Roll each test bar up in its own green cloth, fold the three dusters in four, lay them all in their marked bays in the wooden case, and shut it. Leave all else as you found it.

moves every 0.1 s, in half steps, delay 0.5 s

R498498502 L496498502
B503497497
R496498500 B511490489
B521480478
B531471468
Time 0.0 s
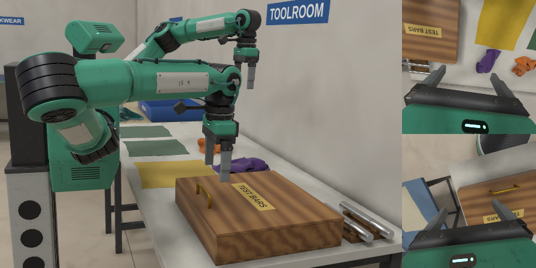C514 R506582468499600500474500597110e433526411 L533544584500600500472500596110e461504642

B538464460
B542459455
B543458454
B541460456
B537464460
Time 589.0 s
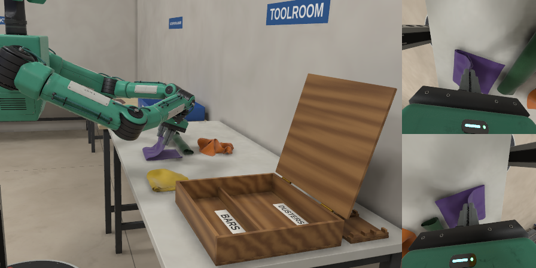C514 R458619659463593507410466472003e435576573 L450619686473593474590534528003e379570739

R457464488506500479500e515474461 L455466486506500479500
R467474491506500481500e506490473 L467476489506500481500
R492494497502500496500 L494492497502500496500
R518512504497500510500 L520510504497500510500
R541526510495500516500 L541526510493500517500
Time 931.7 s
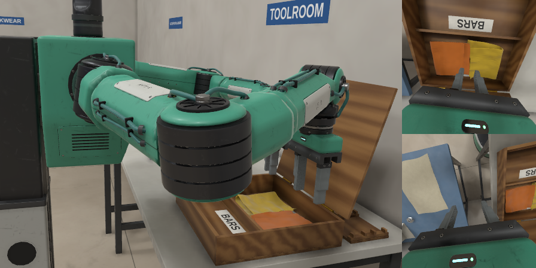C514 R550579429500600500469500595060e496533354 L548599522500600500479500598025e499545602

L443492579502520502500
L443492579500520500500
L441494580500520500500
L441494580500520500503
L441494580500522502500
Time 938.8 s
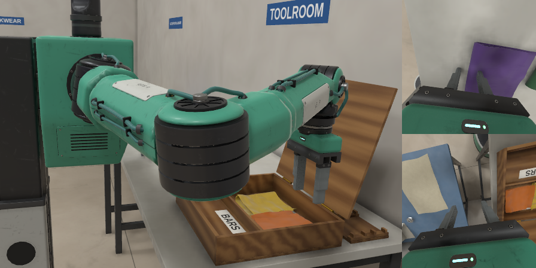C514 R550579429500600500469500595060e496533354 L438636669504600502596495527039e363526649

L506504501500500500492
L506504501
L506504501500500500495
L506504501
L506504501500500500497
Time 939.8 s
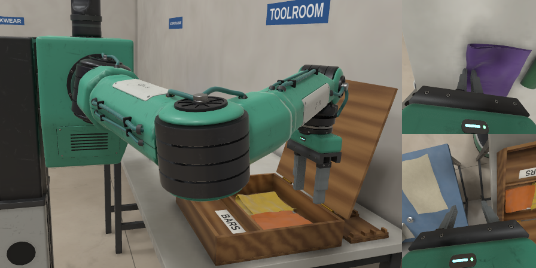C514 R550579429500600500469500595060e496533354 L442636670504600502596495527005e366527650

L500504500
hold
hold
L500498500
L500490500
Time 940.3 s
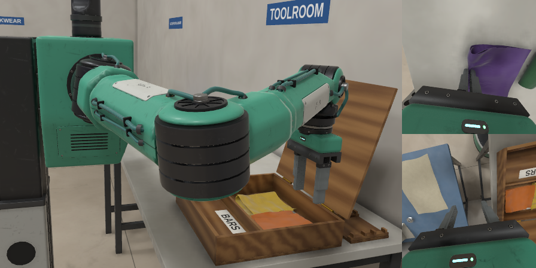C514 R550579429500600500469500595060e496533354 L444636670504600502596495527005e367528651

L502482500500500500495
L502476500
L502476500
L500478500e492504497
L500486500
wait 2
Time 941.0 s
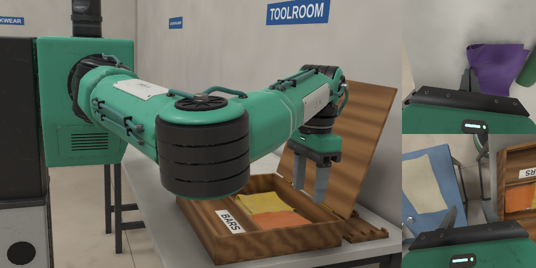C514 R550578429500600500469500595060e496533354 L444634671504600501596496527002e366527651

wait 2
L496508498
L496516498
L496518498
L498516498500500500510
L498510498500500500506
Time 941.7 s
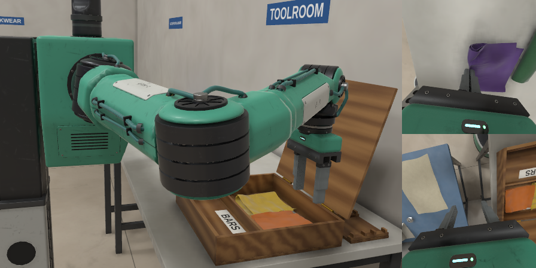C514 R550578429500600500469500595060e496533354 L445630671504600501596496527002e365528650

L498502498500500500503
hold
hold
hold
L498498500500500500506
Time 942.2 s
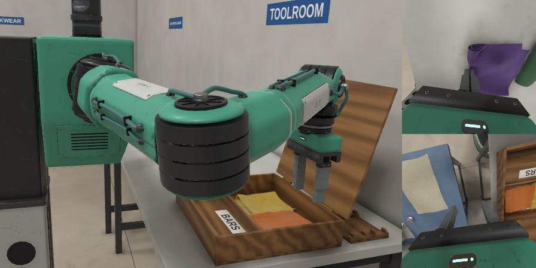C514 R550578429500600500469500595060e496533354 L444634671504600501596496527007e366528651

L498492500
L498486498500500500505
L496480498
L496478498500500500513
L494482497
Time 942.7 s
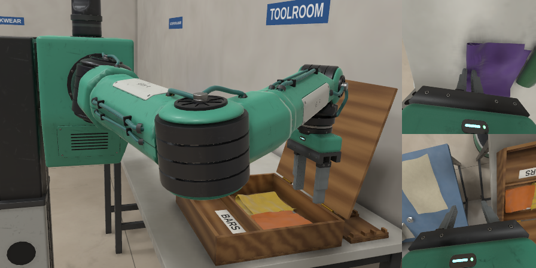C514 R550578429500600500469500595060e496533354 L444634671504600501596496527010e366528651

L492488497500500498513
L492492499
L494494499502500498500
hold
hold
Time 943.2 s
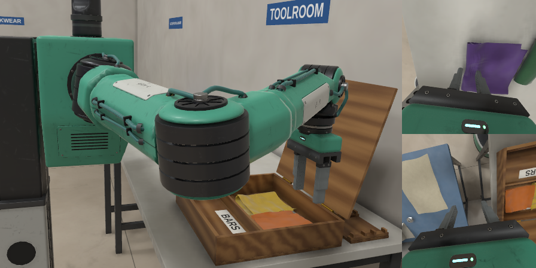C514 R550578429500600500469500595060e496533354 L444631671504600501596496527034e364527650

hold
L500508498
L502514498
L502518498
L502516498
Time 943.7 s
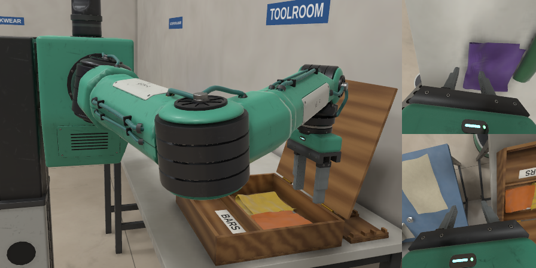C514 R550578429500600500469500595060e496533354 L442629670505600502596494527047e362526648

hold
L500500498
hold
hold
L498510500
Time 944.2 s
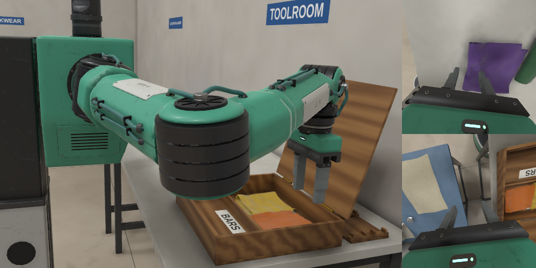C514 R550578429500600500469500595060e496533354 L443632670505600502596495527047e364527649

L498520500
L498518500
L500508498500500500492
L502502498
L506502499500500498488
L508502501
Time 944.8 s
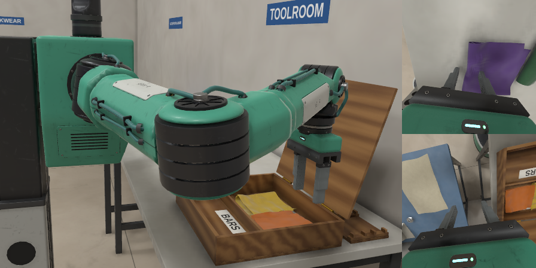C514 R550578429500600500469500595060e496533354 L443634670505600502596494527047e365527650

L508502501500500498494
L510502503502500496500
L508502503502500496491
L506502501
L504502502500500498500
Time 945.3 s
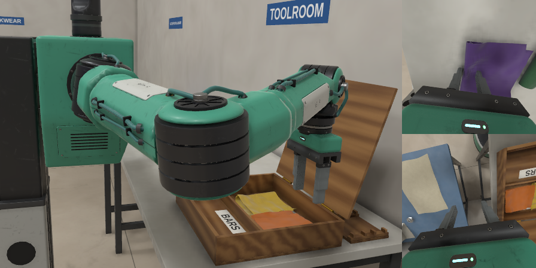C514 R550578429500600500469500595060e496533354 L444636670506600502596494527033e367528651

hold
L500502500
hold
L500502500500500500503
hold
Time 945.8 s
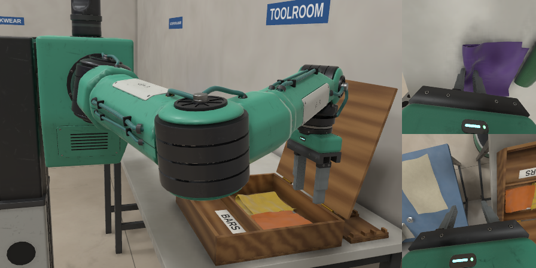C514 R550579429500600500469500595060e496533354 L446636671508600503596491527018e367528651

L498502500500500500497
hold
hold
hold
L500502500500500498497
L502502500502500496490
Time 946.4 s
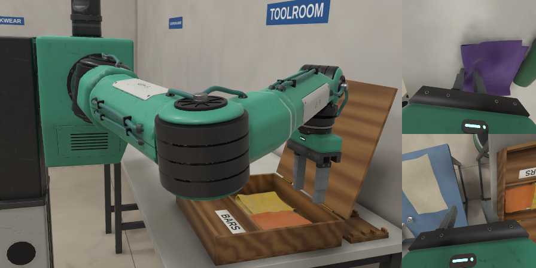C514 R550579429500600500469500595060e496533354 L447636671509600503596491527021e368528651

L502502500
L502502500500500498497
L504502502
L504502502
L504502502
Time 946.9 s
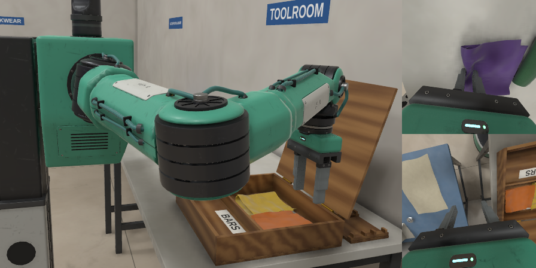C514 R550579429500600500469500595060e496533354 L447636671510599503596489527009e368528651

L504502502
hold
L502502500
hold
hold
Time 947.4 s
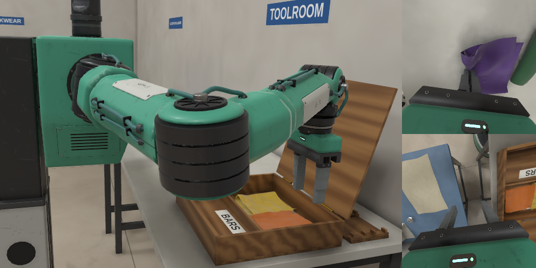C514 R550579429500600500469500595060e496533354 L448636672512599503596488527004e368528651

hold
L500492500
L500480500
L500470500
L498464500e479500492
L502458500
L508452501
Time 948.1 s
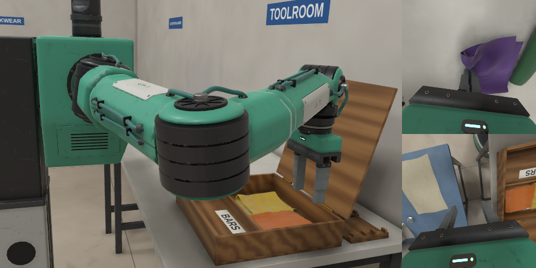C514 R550578429500600500469500595060e496533354 L449636672511599503596488527004e368528652

L514446503500500502500
L520444504500500504500
L525442506
L527442508498500504500
L525444508499500506500
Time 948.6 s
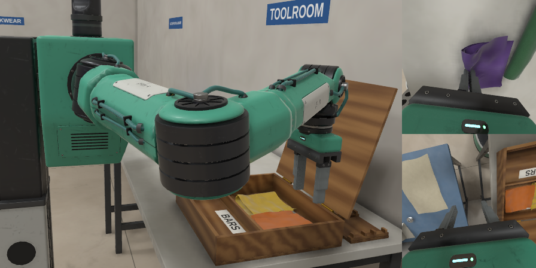C514 R550578429500600500469500595060e496533354 L450629672512599503596488527004e365528650

L527444506
L524444504498500504500
L518444504499500506500
L514446505499500506500
L514450503498500504500
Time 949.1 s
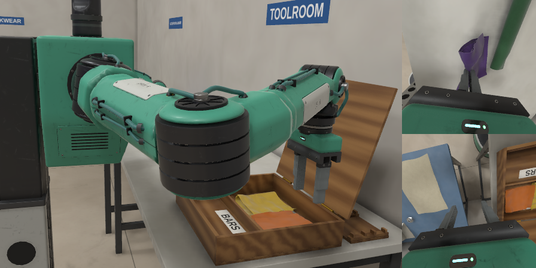C514 R550578429500600500469500595060e496533354 L456614674509600503596491527004e365528650

L512458503498500504500
L508468501
L504482500
hold
hold
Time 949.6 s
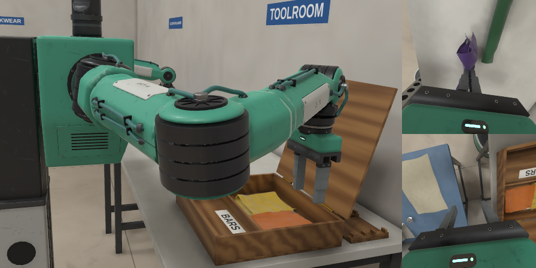C514 R550578429500600500469500595060e496533354 L462599676504600501596496527004e370529652

hold
hold
hold
hold
hold
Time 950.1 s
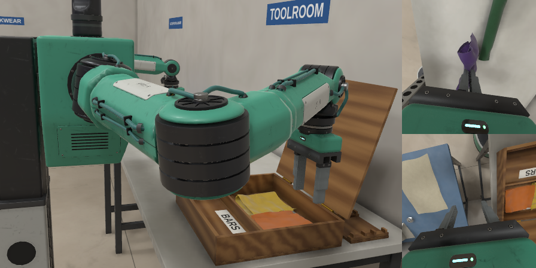C514 R550578429500600500469500595060e496533354 L464593676502600500596498527004e373529653

hold
hold
hold
hold
hold
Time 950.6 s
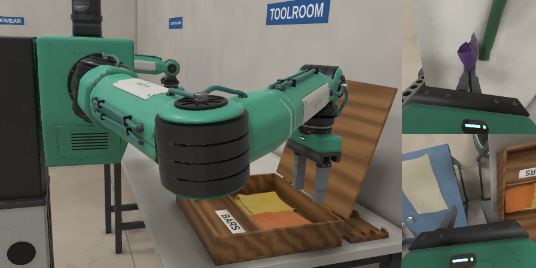C514 R550578429500600500469500595060e496533354 L464593676502600500596498527004e373529653

hold
hold
hold
hold
hold
